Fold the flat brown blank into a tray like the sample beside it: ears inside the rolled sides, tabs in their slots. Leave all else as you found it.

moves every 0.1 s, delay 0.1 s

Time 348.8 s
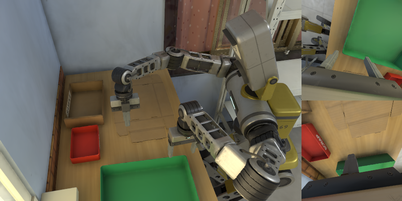C543 R477704422505597474598500519000e524665486 L529704387494600497404493473079e564642325

R500500502
R499500501
hold
hold
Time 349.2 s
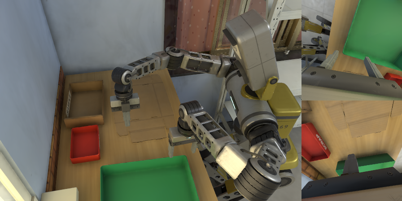C543 R476704423504597474598500518000e525665486 L529704388494600497404493473079e564642325

hold
R500504509 L500504512
R500508520 L500508526
R499512532 L499512541
R500514537 L499514549e470487544
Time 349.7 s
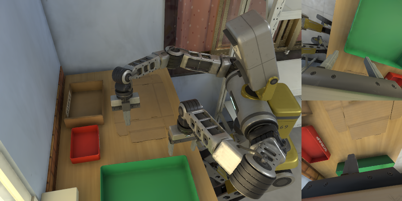C543 R476706428504597474598500518000e525666494 L529706395494600497404493473079e557639333

R500516540 L500516553e471488550
R500517540 L500516554e473493552
R500516540 L499516554e475498553
R500516540 L499516554e478502554
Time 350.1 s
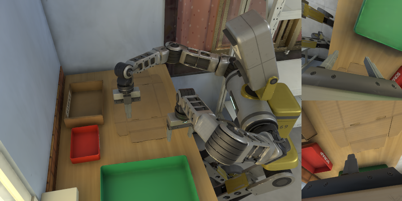C543 R476713445504596474598501518000e527671510 L529713418494600496404493473079e545636356

R500516540 L500516554500501500500e482505554
R501516540500501500500 L499516553e486509553
R501516540 L499516553e489512552
R500516540 L499515553e493514551
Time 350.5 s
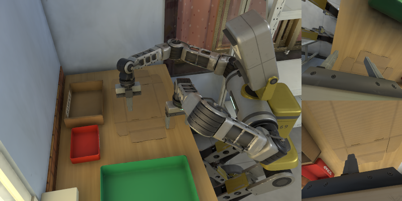C543 R477720463504596474598501517000e532675523 L529720441494600496404494474079e538639379

R500514536 L499514549e496515547
R500513532 L499513543e499515540
R500509524 L499510531
R500507516501500499500 L499506520
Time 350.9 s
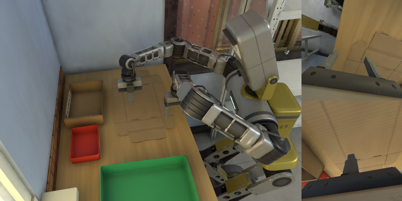C543 R477726477504596474598501517000e536677530 L529726461495600496404494474079e537646397

R500504508 L499503511
R500502504 L500502506
hold
R500500501 L499500501
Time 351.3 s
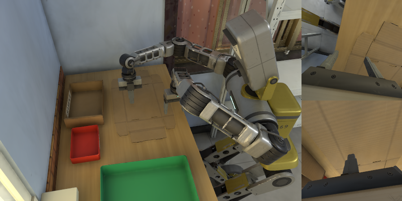C543 R477727481505597474598500517000e536678531 L529728465494600496404493474079e538647400

hold
hold
hold
R499513500
R498524500
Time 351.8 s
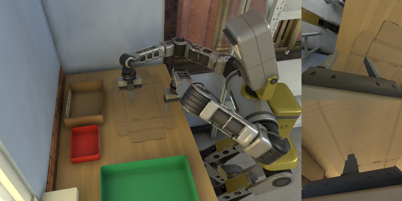C543 R477727481505597474598500517000e536679531 L528728466494600496404493474079e538647400

R499523500
R500513499
R501506499
R501507498500500500500
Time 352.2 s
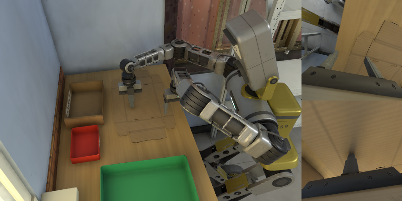C543 R476734481504597475598500517000e536681531 L528727466494600496404493474079e538647400

R504507493
R508507485
R514507475
R517507468
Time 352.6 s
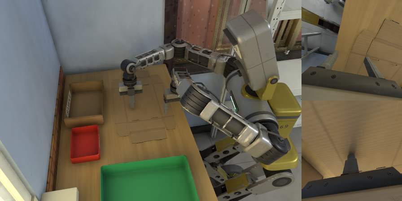C543 R478734478503597475599501517000e536681531 L528727466494600496404493474079e538647400

R518507467
R516507472
R513507479
R509507485
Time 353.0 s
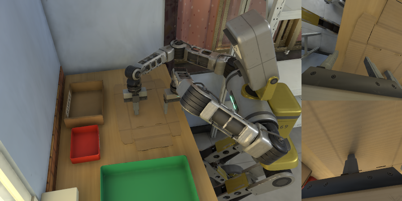C543 R484734466503597475599501517000e535681529 L528727466494600496404493474079e538647400

R506507491
R504507494
hold
R503507497
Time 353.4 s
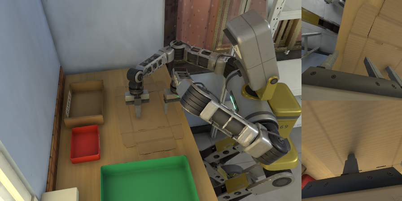C543 R485734463503597475599501517000e534681528 L528727466494600496404493474079e538647400

hold
hold
R503509498500499499500 L496507502
R503511498500497499500 L492513503500499500500
R503513498 L493516503
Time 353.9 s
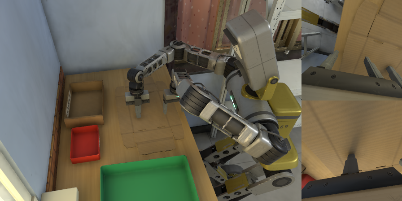C543 R485734463503597475598502519000e534681528 L527730466494600496404493474079e537649401

R503515498 L496515501500498500500
R503517498 L498513500
R503518498 L498510500
R505518499 L494506499
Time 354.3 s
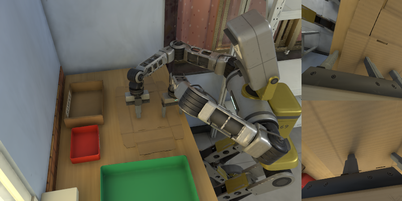C543 R485734463503597475598502519000e534681528 L526735467494600496404493472079e536652403

R508518499 L490505498
L487505498
R508518499 L484504497501499502500
L486502497507500505500
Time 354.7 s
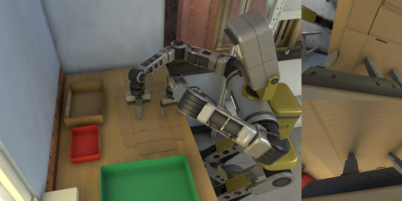C543 R486734463502597474598504519000e535681529 L524735466497600498404497473082e535654401

L488500497513500508500
L488499497517500508508
L488498498516501508500
L489497500510507506500
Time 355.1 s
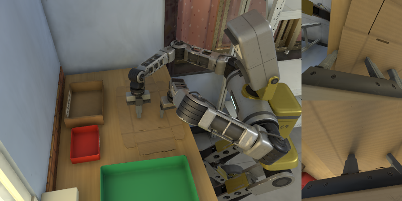C543 R486734463501597474598504519000e535681529 L524734466490597521403496474084e533650390

L489496502503512506500
L490493501499509509500
L490488499498503514500e514476509
L490484498498500516500
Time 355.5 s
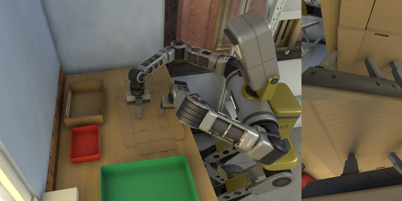C543 R486734463501597474598504519000e535681529 L524732467483596524402486486083e535647390

L490481498497499516500
L489480498497499515500
L487480497498500512490
L482486496499499508500
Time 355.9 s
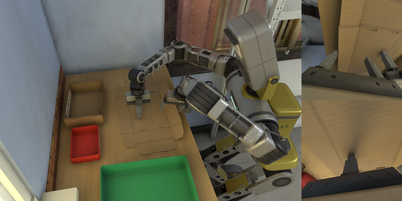C543 R486734463501597474598504519000e535681529 L523724467466592521406468487076e542637394

L475493494499497505469
L472500493499497503500
L471505493499497502483
L473505494500497502500
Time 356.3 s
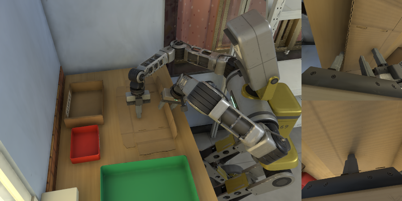C543 R486734463501597474598504519000e535681529 L514723465463591520407466484031e541638392

L475505494
L483503496499499501500
L490501497499499501500
hold
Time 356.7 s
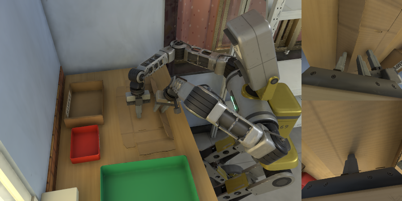C543 R486734463501597474598504519000e535681529 L509724464463591519408466482031e539640391

hold
L511495501500500497500
L525489503501500492500
L527485504499500490500
R506517500 L519482503496500491500
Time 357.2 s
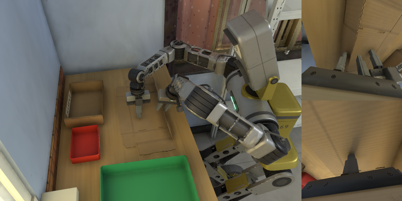C543 R486734463502597474598504519000e535681529 L516721465469593520406473482030e539639389

R504512499 L507485502494506494500
R501505499 L496492500493514498500
R501497499 L489497498493518501500
R501489498e499491498 L488498497493518502500e497505499
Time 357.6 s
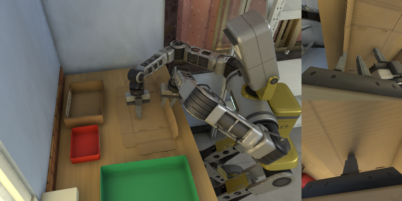C543 R486734463504597475598501520000e534681528 L517716465477596514403478497030e538641389

R498486498501500500500 L488500497493518502500e497505503
R495490497503499500500 L488502498492518502500
R492493496505498500500 L488506498492518502500
R490492496505498500500 L490509498493518502505
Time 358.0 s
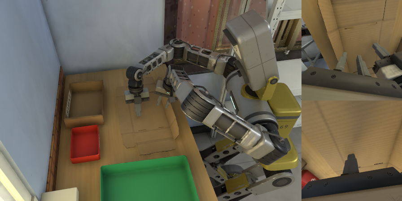C543 R485730461505597478598500521000e532677524 L512716464478597510406476525030e537644391

R488493499505499500500 L492510499493518502500
R486495504505499500500 L493511500493517502510
R487498507505499501500 L495512500493517502500
R488501509504498501528 L495512500493518502509
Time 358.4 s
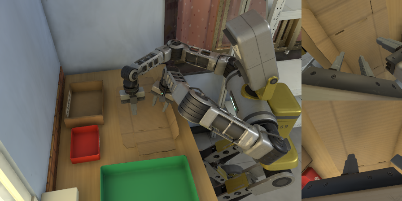C543 R479727462505599485597498523000e529675518 L509721464477597505417478551045e535648393

R489503511504498500500 L495512502493518502500
R490504512505499500540 L495512503493518501509
R491505512505499501500 L495512503492518502500
R491505511505499501528 L495512503493518502509
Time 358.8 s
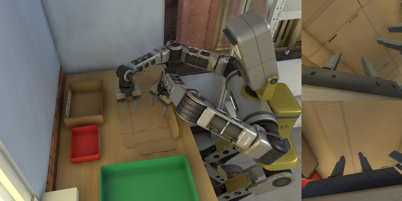C543 R475728467505600492597497524054e528675516 L507726465476597501435483574063e534652397

R492504511505499500500 L496512503493517502500
R493503509505498500522 L495512503493517502508
R494503507504498501500 L496512505493518502500
R496502505504499501504 L496511504493518501500
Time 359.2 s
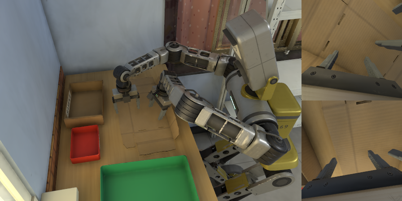C543 R471730471504600499596496527104e527675513 L505731466473596497457491590080e534656401

R498501503 L496510504493518501500
R499500501 L496509503493516502500
R499501500501500500500 L499510502496510502500
R499501500 L499513501
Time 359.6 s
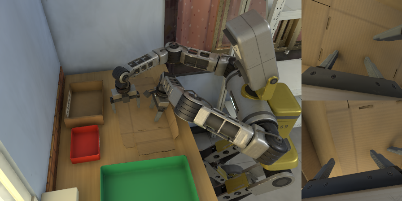C543 R470730472504600502596496527108e527674512 L503734468470595494480500598080e534659404

L499516500500501499500e496513499
L499519500500501499500e495516498
L499520500e496513498
hold
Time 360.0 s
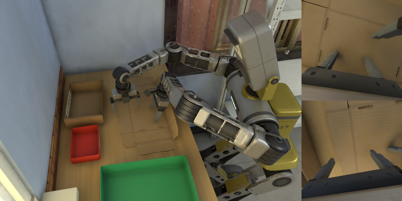C543 R471730472504600503596496527108e527674512 L503734468469595494481500598080e533661404

hold
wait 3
R498502501
R497503502
hold
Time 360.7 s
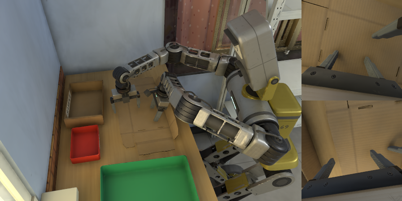C543 R471730472503600503596496527108e527675512 L503734468469595494481500598080e533661404

hold
hold
R497509501
R496516501
R497517501
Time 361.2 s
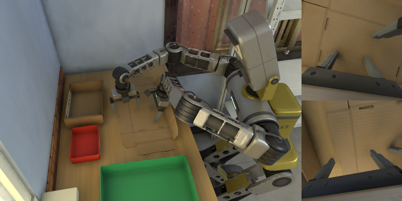C543 R470732472504600503596496527108e527676512 L503734468469595494481500598080e533661404

R499512501
R504507502 L497520500
R508505503 L495520499
R509504503500500498500 L494520499
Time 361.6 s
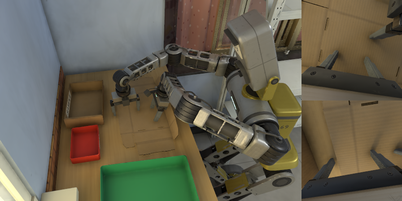C543 R471735472502600503596497527109e528677514 L503734468469595494481500598080e533661404

R508503503499500497500
R506501503492500496500
R506499502486500493500
R505499502483500492500
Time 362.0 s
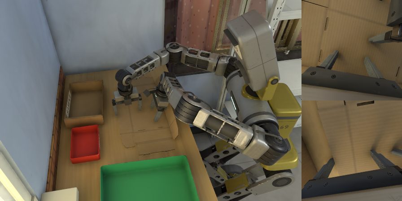C543 R472735473503600494596499526110e529678518 L503734468470595494481500598080e533661403

R505500501483501492500
R506500498489507494500
R506499496497512495500
R506496498501509494500
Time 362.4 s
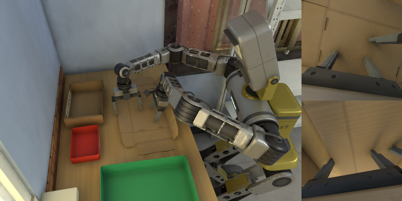C543 R473734472507596474598497519110e531681522 L503734468471595494481500598080e533661403

R506493501501503493500
R506490502501500492500
R506487502501500491500
R507485502501500492500
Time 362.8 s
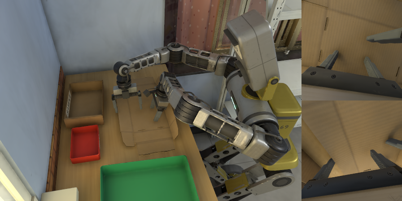C543 R473729471512596475599491513110e529679519 L503734468471595494481500598080e533661403

R508485503501500493476
R510489504501499494500
R515497505502498493460
R516504506501497492466
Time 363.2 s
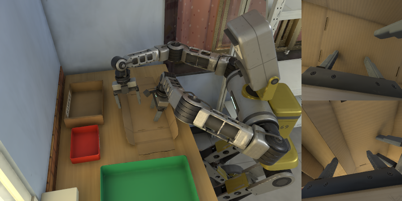C543 R476722472518595476598485514075e530676519 L503734468470595494481500598080e533661403

R516507505501497491471
R515508505501498492500
R514506504501498493500
R509505504
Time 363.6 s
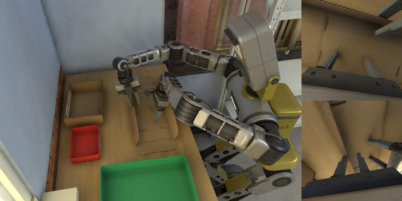C543 R482724473527594478596477517031e530677520 L503734468470595494481500598080e533661403

hold
R501503502
hold
R498502501500500499500
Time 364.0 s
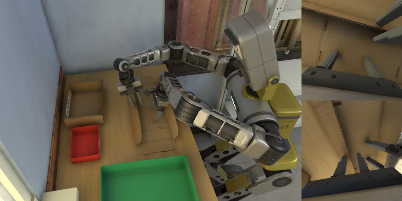C543 R484724474529593479595475518031e530678521 L503734468470595494481500598080e533661403

R487498499499500506500
R476493497498500512500 L494519499
R476492497499500513500 L494513499
R483491498501500511500 L494506497500500500485
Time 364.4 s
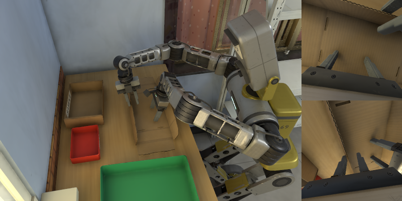C543 R477722473516596477598488518030e531676521 L503734468470595494481500598079e533661403

R488490498501500510500 L493496490500500498500
R489490501502500510490 L495489482501501495485
R487493516503500508500 L497495480502501494500
R484496533504500507483e505492509 L498509481501500494500
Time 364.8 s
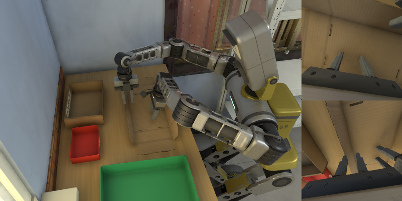C543 R472718475502598480598501518020e532673523 L501732461476597496482500598050e531660396

R481500545505501506500 L499515489
R480499550505501506491 L500512496
R479499551505500506500 L500509499500500500500
R478501551506500506500
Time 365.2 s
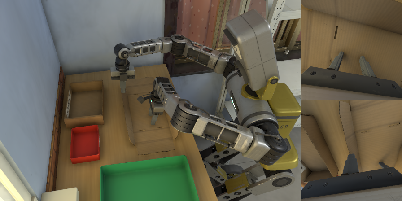C543 R464717495493599487598509518000e534671527 L501734459479598496482500598050e530662394

R478507549506501506500
R478515544505501506500
R481525532504500505500
R488529518503500504500
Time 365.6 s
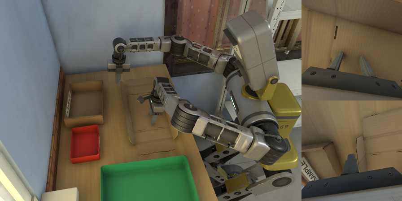C543 R455722514485599494597516518000e534674527 L501734459479598496482500598050e530662394

R505520509500500501500
R521506505497500499500
R533492499495499497500
R538486491494499496500
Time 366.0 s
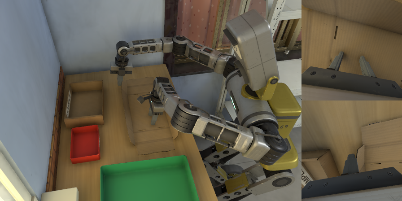C543 R462726516485599492597516518000e540676536 L501734459479598496482500598050e530662394

R535486478494499497500
R529488469495499497500
R518494464495499496500
R508500464494499496500e493497493
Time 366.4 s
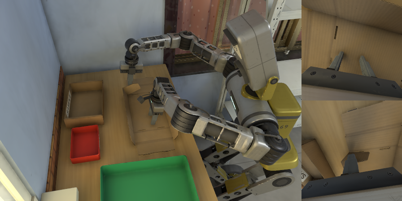C543 R474721505490598484597513518000e546675541 L501734459479598496482500598050e530662394

R498506467494499496500
R491508473494499497500
R488509481494500497500
R489507489495500497500
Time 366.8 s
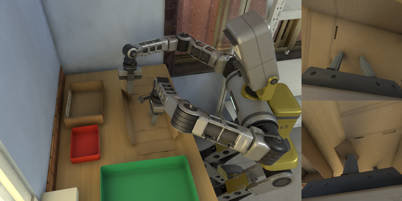C543 R472723493495597475598510518000e540676536 L501734459479598496482500598050e530662394

R492505494497500498500
R496502497
R503493504
R510482511499500501500
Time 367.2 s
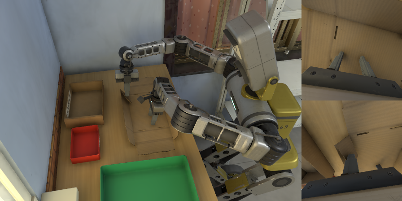C543 R471723492496596473598509518000e539676534 L501734459479598497482500598050e530662394

R519474517499500502500
R526471521
R532479525500500501500
R536490528500500501500
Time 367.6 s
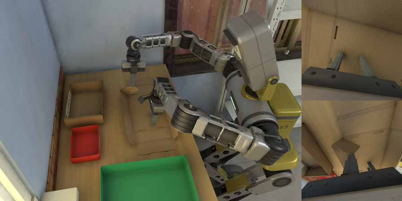C543 R481712500494596472598512518000e549673545 L501734459479598497482500598050e530662394

R539498529500499501500
R539501528500499501500
R540502528500500501500
R540503529
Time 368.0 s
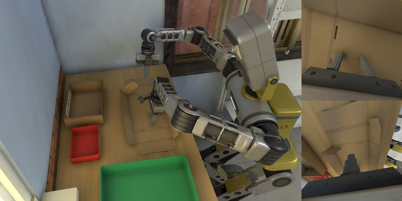C543 R499711513491596472597514518000e568676556 L501734459479598496482500598050e530662394

R540503529499500500500
R538505527499500501500
R532517522
R525530517500500501500
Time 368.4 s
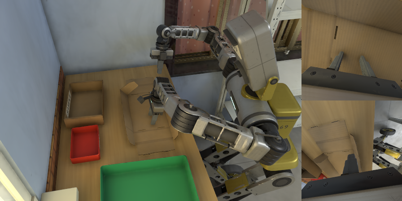C543 R515715524489595471597516518000e587680562 L501734459479598496482500598050e530662394

R515536510
R505533504
R489520499
R476505495500500499500
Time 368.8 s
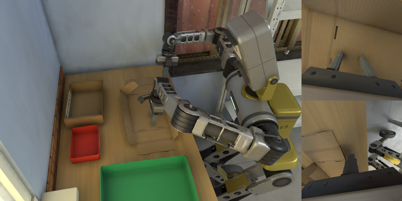C543 R517727526489595471597517518000e592681562 L501734459479598496482500598050e530662394

R468492487500500498500
R468485479e459493491
R474484469501500498500e462490490
R484487463
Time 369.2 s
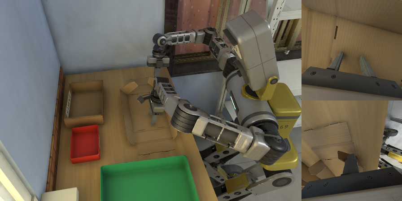C543 R505722518492596472597514518000e576679559 L501734459479598496482500598050e530662394

R496494462500500499500
R506500465500500498500
R514506472500500498500
R517508479500500498500
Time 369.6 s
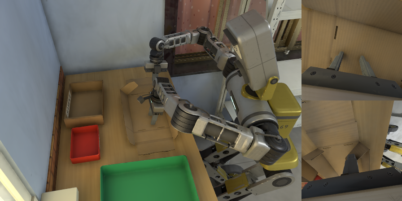C543 R507721503494596473598511518000e570678557 L501734459479598496482500598050e530662394

R516508488500500498500
R513507493500500498500
R509506496
R503502498
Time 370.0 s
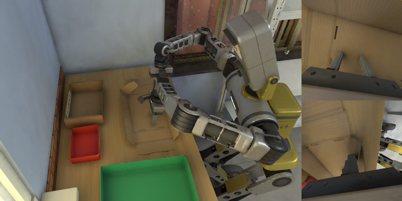C543 R513724499496596473598509518000e572678558 L501734459479598496482500598050e530662394

R490492500498499499500
R478483498495499499500 L500508499
R469484489494500499500 L500503499
R467493479495500499500 L500495498500500499486
